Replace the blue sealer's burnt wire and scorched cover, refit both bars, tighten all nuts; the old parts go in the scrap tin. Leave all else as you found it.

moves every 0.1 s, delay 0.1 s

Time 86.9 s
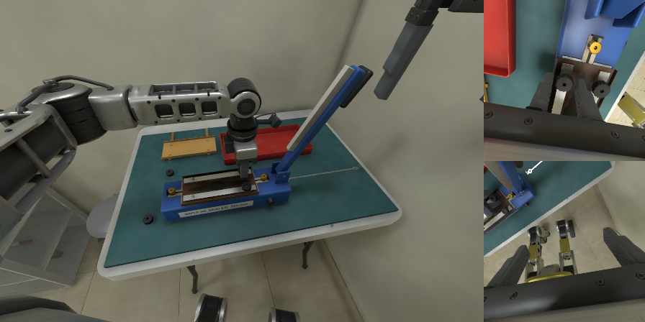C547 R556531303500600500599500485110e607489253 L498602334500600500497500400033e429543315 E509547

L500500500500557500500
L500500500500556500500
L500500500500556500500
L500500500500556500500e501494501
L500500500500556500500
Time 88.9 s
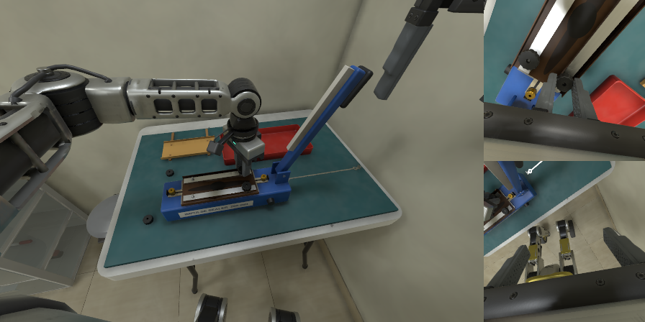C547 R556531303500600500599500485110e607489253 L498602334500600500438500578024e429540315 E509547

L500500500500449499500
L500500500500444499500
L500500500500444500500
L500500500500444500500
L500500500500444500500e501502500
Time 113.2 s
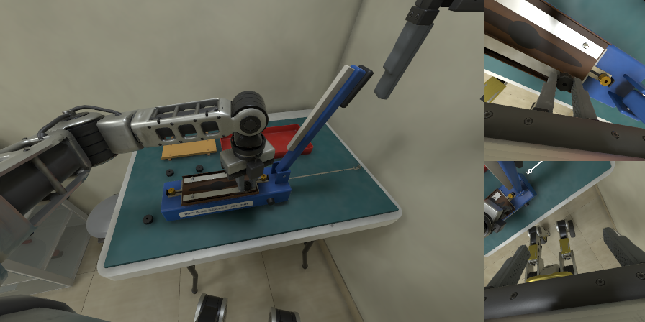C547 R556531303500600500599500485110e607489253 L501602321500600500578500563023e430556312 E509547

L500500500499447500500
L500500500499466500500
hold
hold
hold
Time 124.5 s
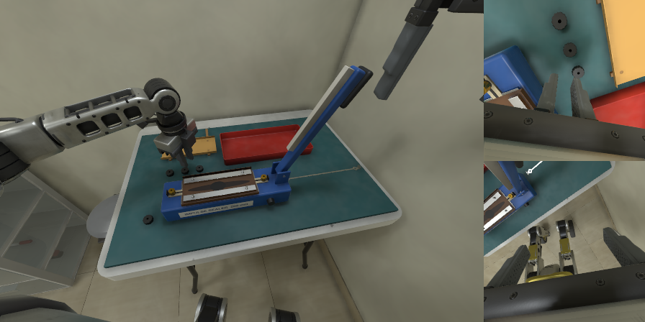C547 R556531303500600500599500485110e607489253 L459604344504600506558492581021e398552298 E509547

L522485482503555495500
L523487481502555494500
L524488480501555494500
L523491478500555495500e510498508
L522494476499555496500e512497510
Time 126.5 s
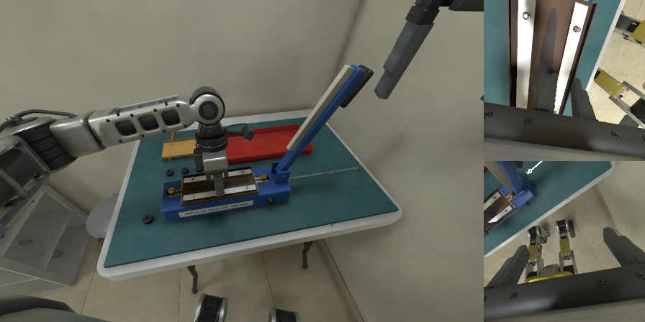C547 R556531303500600500599500485110e607489253 L484604317505597476519476405021e413555307 E509547

hold
hold
L500501501500500500479
hold
hold
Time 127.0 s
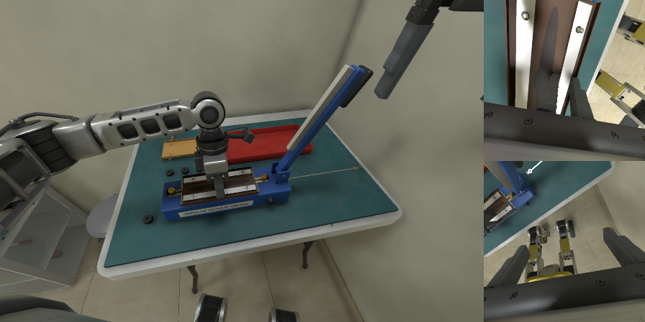C547 R556531303500600500599500485110e607489253 L484604318505597477519477405000e413555307 E509547

hold
L501503495
L501500496
L501494496
L501485496
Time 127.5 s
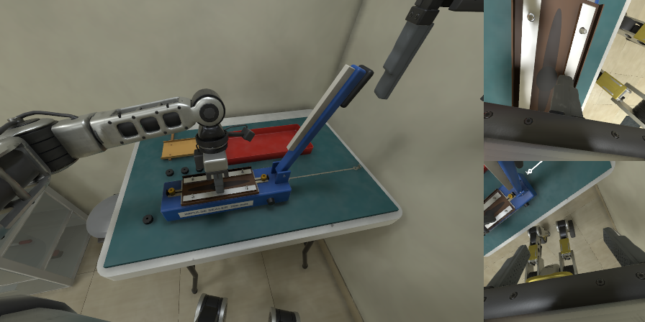C547 R556531303500600500599500485110e607489253 L484603317504597477519476405000e413555307 E509547

L499480497e499487503
L495482487501500500500e492489499
L491489475503500501500
L487507465505500501500
L484526462506500501500
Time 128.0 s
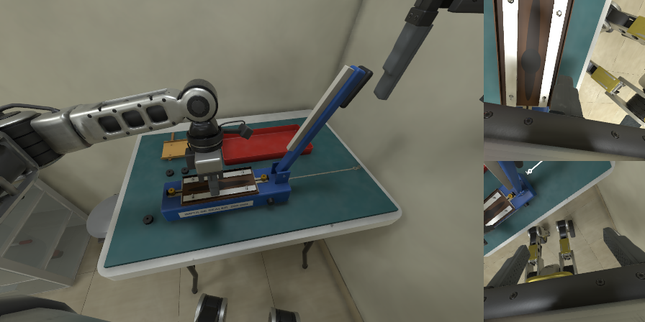C547 R556531303500600500599500485110e607489253 L480598308504598481519481404000e408552305 E509547

L485539467505500501500
L489543475
L494540486501500500500
L497534495
L499525499
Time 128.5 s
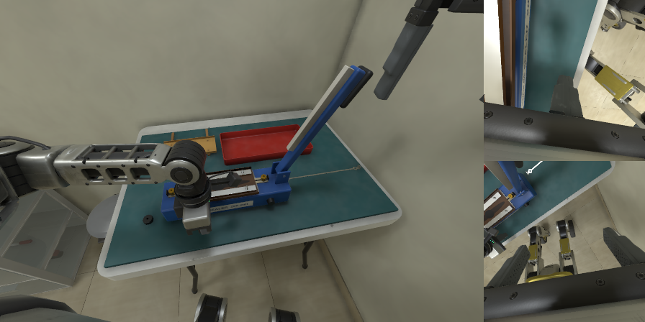C547 R556531303500600500599500485110e607489253 L475619296503599486519486403000e402561298 E509547

L500516500
L500508500
hold
hold
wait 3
L501499501
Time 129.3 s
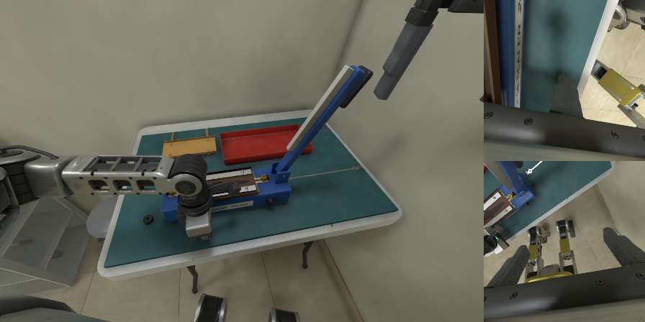C547 R556531303500600500599500485110e607489253 L475623296503599486519486403000e402563297 E509547

hold
hold
hold
L500497500500500500530
L500493500
L500489500
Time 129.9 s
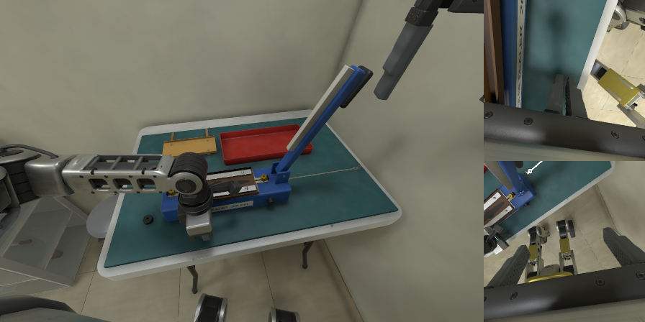C547 R556531303500600500599500485110e607489253 L476621296503599486519486403030e402562297 E509547

L500485500
L501473501
L503460504499500500500e504481511
L509454514496500500500
L515456525494500499500
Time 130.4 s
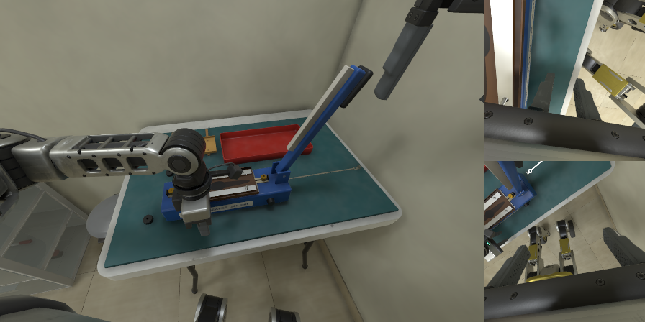C547 R556531303500600500599500485110e607489253 L477604299503599484519484403030e404555302 E509547

L516470534493500499500
L514487538494500499500
L510500532
L506506523
L503506512
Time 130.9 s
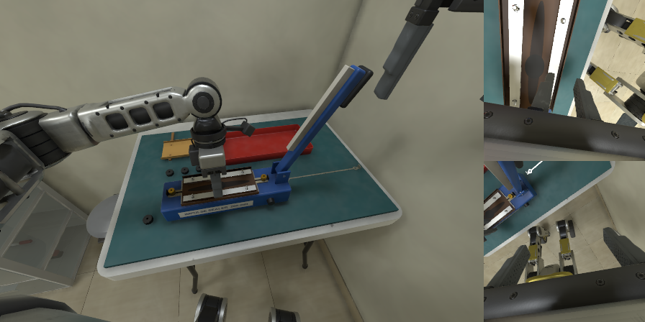C547 R556531303500600500599500485110e607489253 L484597316504597476519476405030e413552308 E509547

L501504505
L500502501500500500500
hold
L500500500
hold
L500501500
L500507500
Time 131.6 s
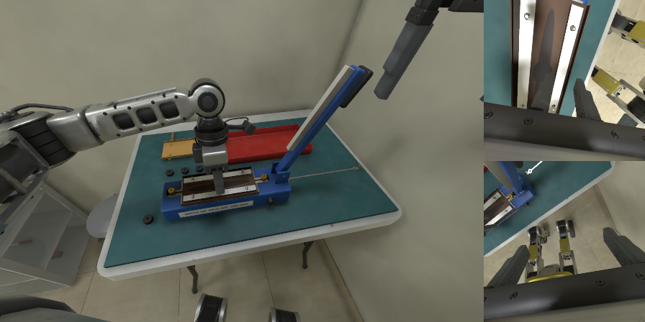C547 R556531303500600500599500485110e607489253 L484598317504597476519476405030e413552308 E509547

L500514501
L500516501
L500513500
L500507500
hold
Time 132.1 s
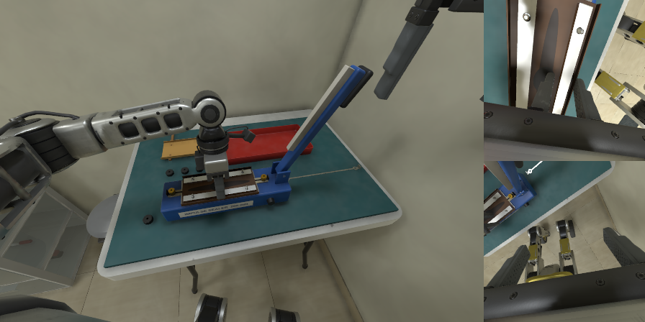C547 R556531303500600500599500485110e607489253 L484605317504597476519476405030e413555307 E509547

hold
L500501500500500500489
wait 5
L500501499
L500502499
hold
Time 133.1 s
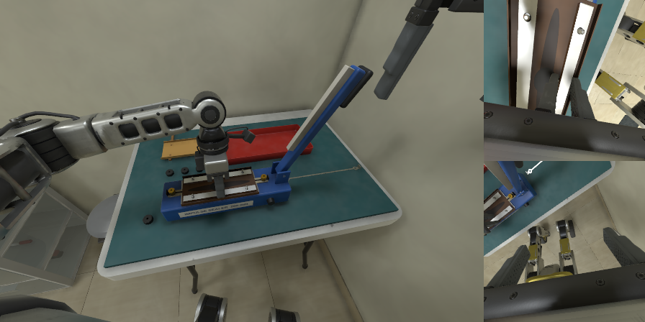C547 R556531303500600500599500485110e607489253 L484605317504597476519476405019e413555307 E509547

hold
hold
L500501500500500500495
hold
hold
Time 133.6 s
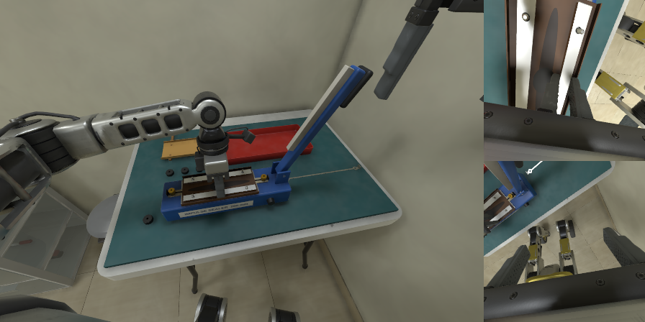C547 R556531303500600500599500485110e607489253 L484605317504597476519476405016e413555307 E509547

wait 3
L500497500
L500491500
L500482500
L499478498
L496481487501500500500
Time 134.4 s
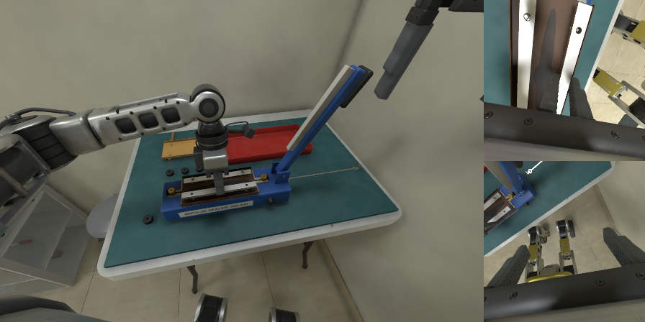C547 R556531303500600500599500485110e607489253 L484598317504597476519476405016e413553308 E509547

L493490474502500500500
L488509465502500500500
L485527462503500501500e479510485
L485539468e481513484
L487543476501500500500
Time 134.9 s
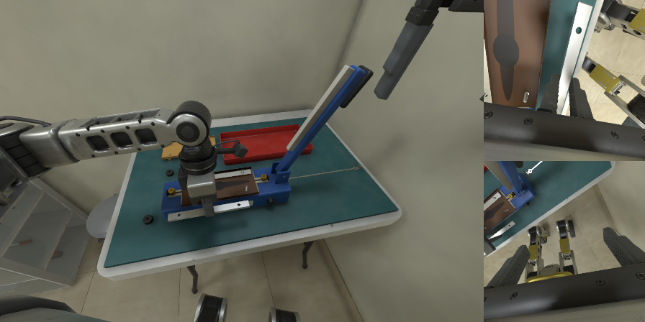C547 R556531303500600500599500485110e607489253 L478606300504598481519481404016e404556302 E509547

L492540486
L497532494
L499523499
L499516500
L500508501
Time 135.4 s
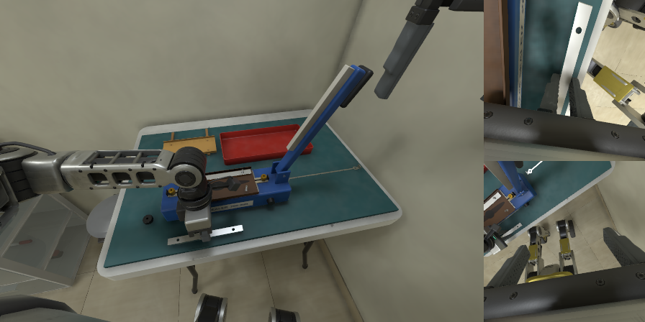C547 R556531303500600500599500485110e607489253 L475621296504598481519481404016e402562297 E509547

hold
hold
L500500499500500500505
hold
L500500500
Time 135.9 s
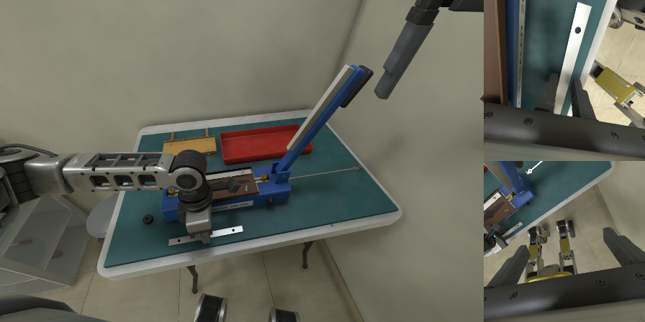C547 R556531303500600500599500485110e607489253 L475623296504598482519481404021e402563297 E509547

L500495500
L500487500
L500474501
L501463505502500501500
L504456516509500502500
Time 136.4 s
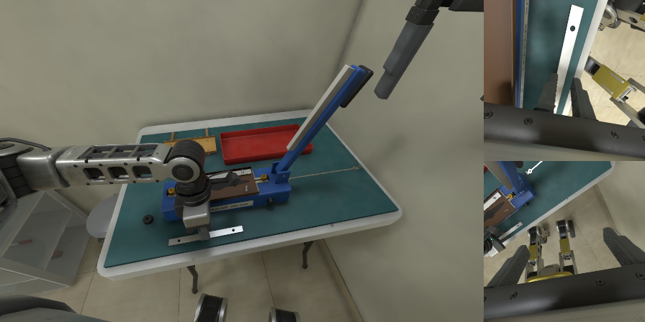C547 R556531303500600500599500485110e607489253 L475612297503598483519482403021e402559299 E509547

L506454528516500503500
L507463542520500504500
L508476553522499504500e516481515
L508490553519500504500e515487512
L508500547513501503500e512495508
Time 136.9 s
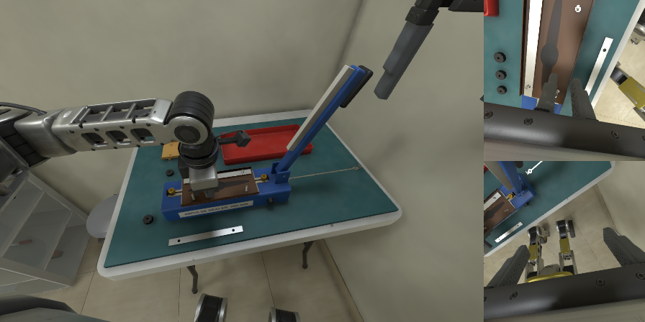C547 R556531303500600500599500485110e607489253 L479596320496598517520518404021e409549307 E509547

L506506535507501501500e509501504
L504508523e505501502
L502506511501500500500
L501503504
hold
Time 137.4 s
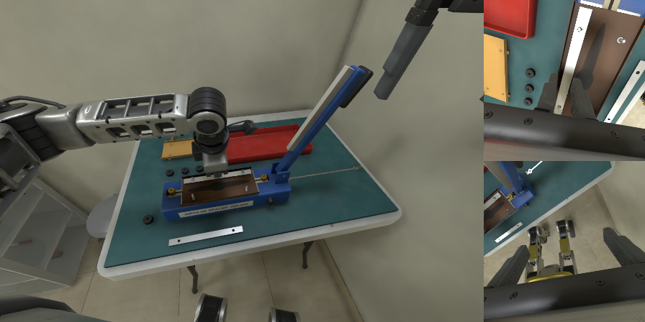C547 R556531303500600500599500485110e607489253 L481598331495597524519524405021e412549308 E509547

L500500500
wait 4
L500501500
hold
hold
hold
L499508499
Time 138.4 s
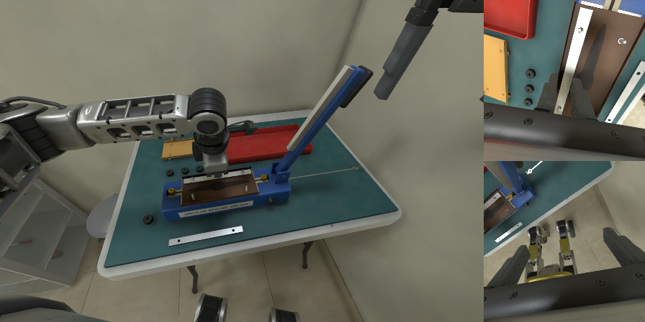C547 R556531303500600500599500485110e607489253 L481598331495597524519524405021e412549308 E509547

L499515499
L500516500
L500513500
L500507499
hold
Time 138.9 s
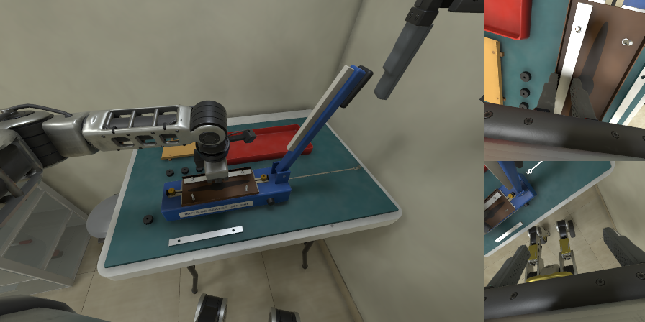C547 R556531303500600500599500485110e607489253 L481605331495597524519524405021e412552307 E509547

L500501500
hold
L500501500500500500493
hold
hold
hold
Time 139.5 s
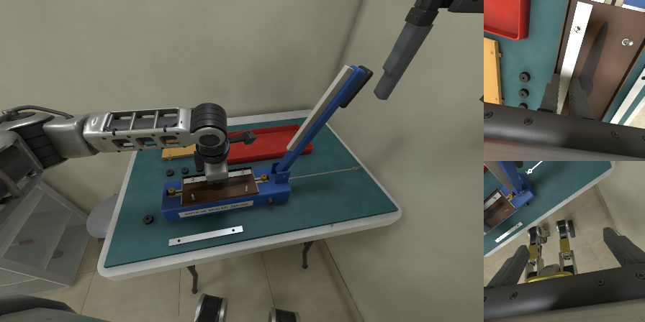C547 R556531303500600500599500485110e607489253 L481605331496597524519524405016e412552307 E509547

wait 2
L500496500
L500490500
L500483500
L498479501
L488480504
L475484507499500500500
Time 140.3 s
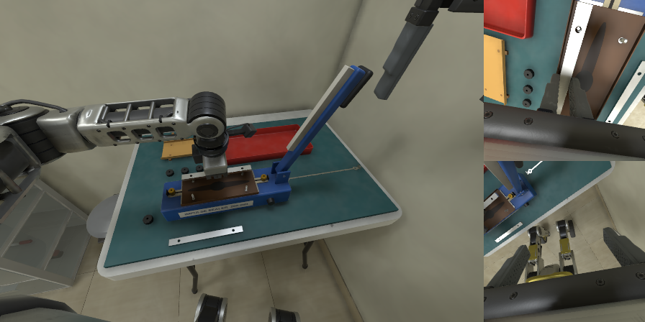C547 R556531303500600500599500485110e607489253 L480597331496597524519524405016e410548307 E509547

L461494511
L451503513498501499500
L447510512
L447513510498500500500
L448518505498500500500
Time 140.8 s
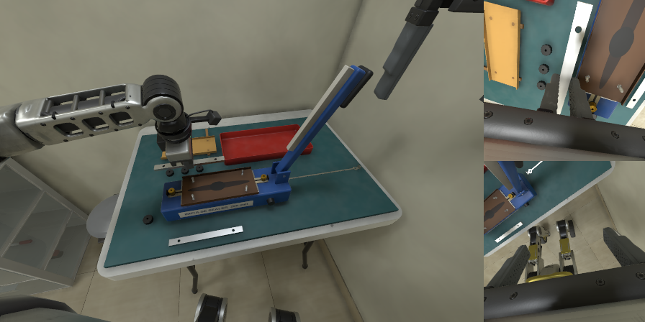C547 R556531303500600500599500485110e607489253 L459597336497598521518522404016e394546297 E509547

L451524501
L462532498
L475538497499499500500
L487536498e498505495
L495531499e501505500
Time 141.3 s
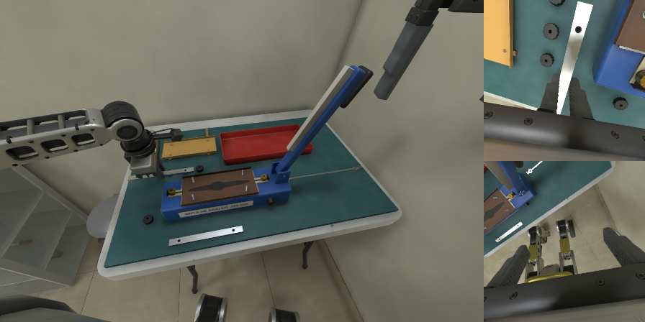C547 R556531303500600500599500485110e607489253 L436614337497598518519519404016e382547282 E509547

L500522500
L500516499
L500508500
L500502500
hold
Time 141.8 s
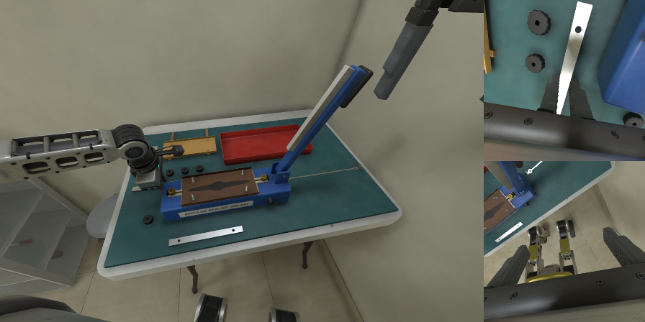C547 R556531303500600500599500485110e607489253 L435623337497598519519519404016e383549283 E509547

hold
L501500500500500500505
hold
L500500500
hold
L499497500
L500491500
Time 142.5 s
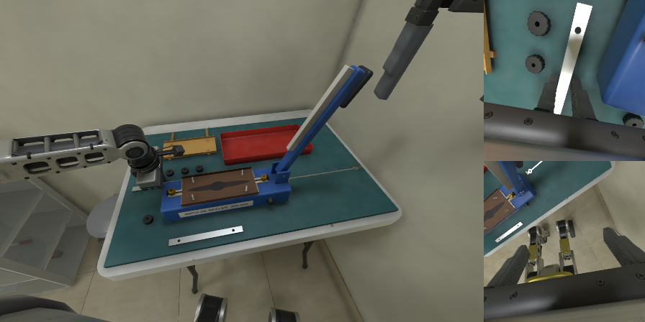C547 R556531303500600500599500485110e607489253 L435623337497598519519519404021e383549283 E509547

L500490500
hold
L500499500
hold
hold
L502481499499508500508
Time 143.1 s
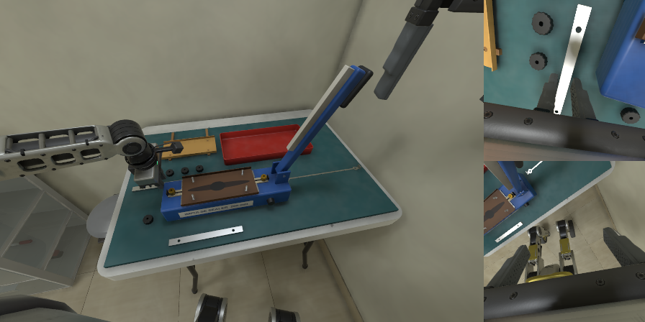C547 R556531303500600500599500485110e607489253 L435620337497598519519519404021e383548283 E509547

L505464497498518500500
L509463493495533499500
L512471490492547499500
L513476488492554501500
L514478486492555502500
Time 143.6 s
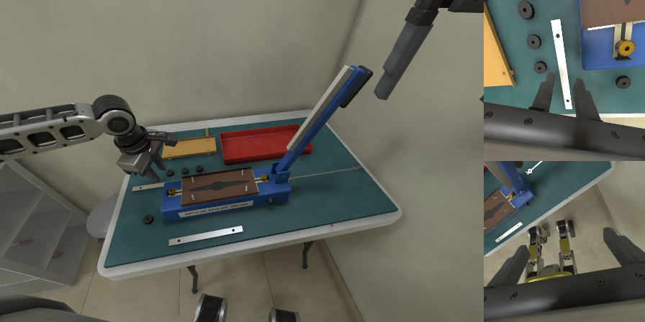C547 R556531303500600500599500485110e607489253 L440604333506599509463511408029e382543283 E509547

L514481485492555504500e510493516
L513485484493555506500
L513492483495556506500
L512498482496555506500
L511502484498551504500
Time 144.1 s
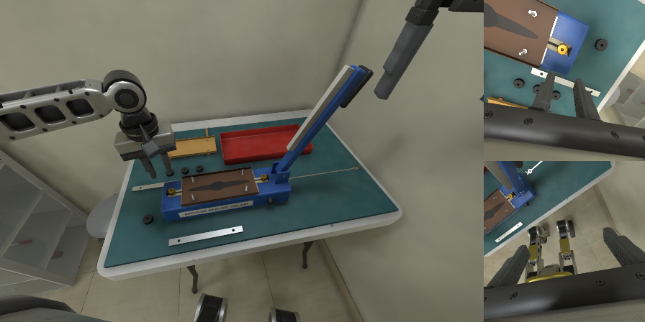C547 R556531303500600500599500485110e607489253 L447596324497600494401496485029e388541291 E509547

L511505486500545502500
L509506489500535501500
L506505493500524500500
L503503496500513500500
L501502498500505500500
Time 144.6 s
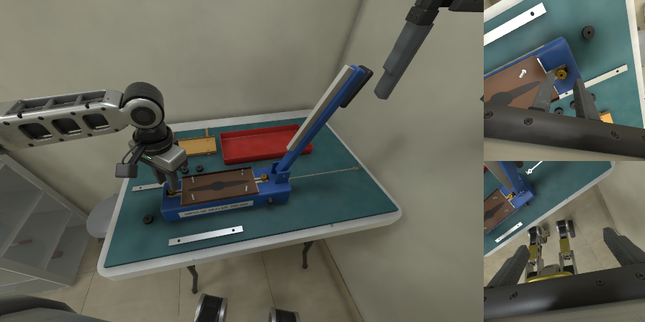C547 R556531303500600500599500485110e607489253 L452599319490599498414492550029e390543293 E509547

hold
hold
hold
L500505500500500500496
L500511500500501500500
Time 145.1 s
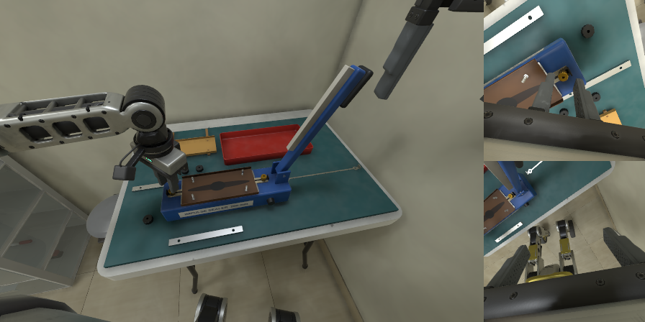C547 R556531303500600500599500485110e607489253 L452600318490599498415492552025e390543293 E509547

L500512500
L500509500
L500505500
hold
hold
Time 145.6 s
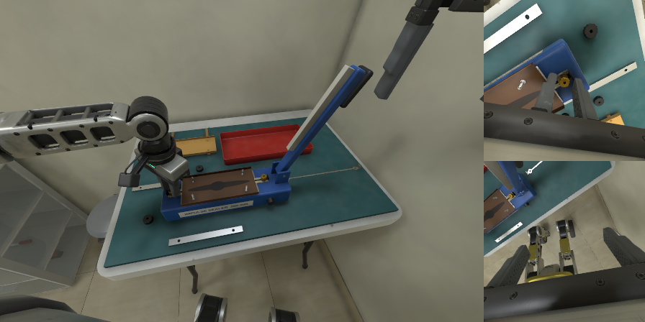C547 R556531303500600500599500485110e607489253 L452604318490599498415492553025e390545293 E509547

L500500500500500500475
hold
hold
hold
L500500500500496500500
L500500500502476500500e500499500
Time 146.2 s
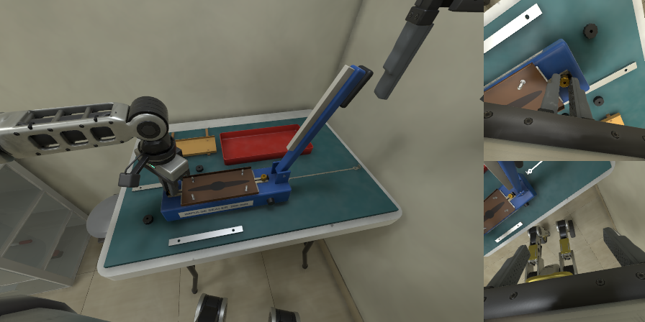C547 R556531303500600500599500485110e607489253 L452604318490599498415492552015e390545293 E509547

L500500500505455501500
L500500500506445501500
L500500500506443501500
L500500500505442501500e500501500
L500500500505442501500
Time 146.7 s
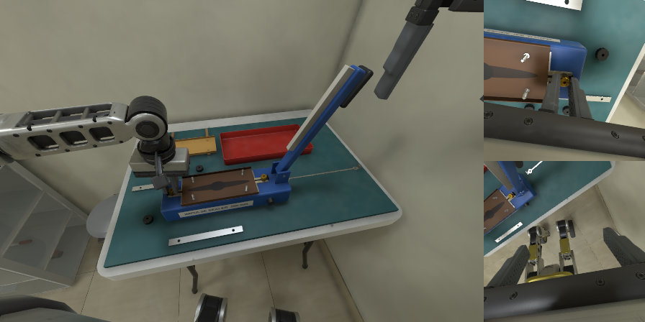C547 R556531303500600500599500485110e607489253 L452604318491600498406491467014e390546292 E509547

L500500500505443501500
L500500500506443501500
L500500500506443501500
L500500500505443501500
L500500500505443500500e500501499
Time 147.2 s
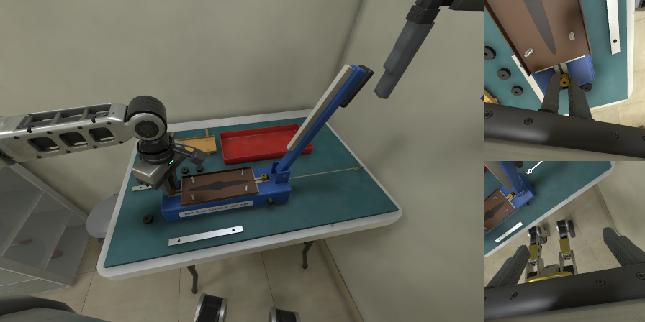C547 R556531303500600500599500485110e607489253 L452603318491600498484497401014e390548292 E509547

L500500500505443500500
L500500500505443501500
L500500500505442501500
L500500500506442501500
L500500500506443501500e500502499
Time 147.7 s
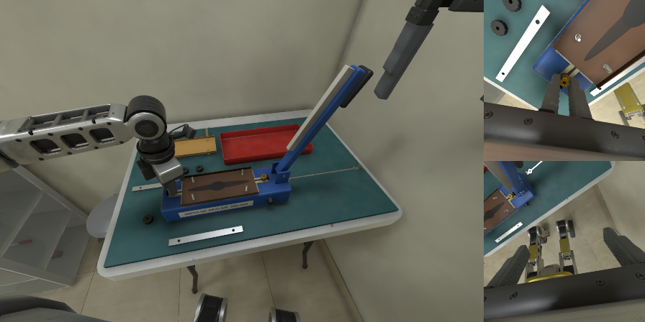C547 R556531303500600500599500485110e607489253 L452604318492600498580505440014e390550291 E509547

L500500500505443501500
L500500500504443501500
L500500500504443501500
L500500500505443501500e500500500
L500500500505442501500
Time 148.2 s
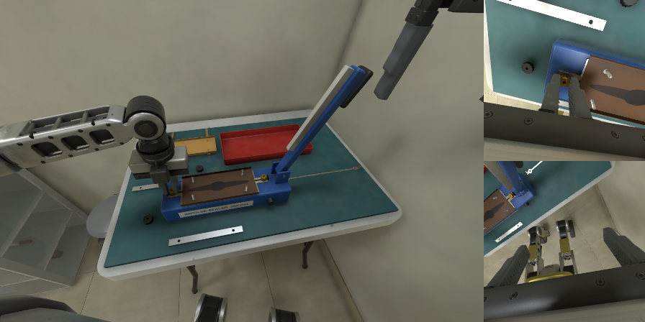C547 R556531303500600500599500485110e607489253 L452604318492600498591508541014e390551291 E509547

L500500500505442500500
L500500500504443500500
L500500500504447500500
L500500500503467500500
L500500500501488500500
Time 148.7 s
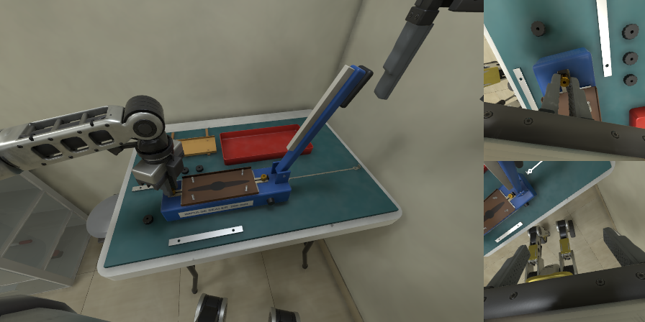C547 R556531303500600500599500485110e607489253 L452603318493600498513502599014e390553290 E509547

hold
hold
L500501500500500500511
hold
hold
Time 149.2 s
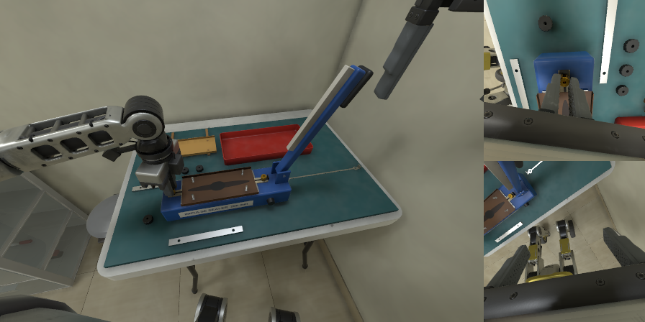C547 R556531303500600500599500485110e607489253 L452604318494600499508502600025e390553290 E509547

L500500500
L500500500500504500500
L500500500498524500500
L500500500497545500500
L500499500496555499500
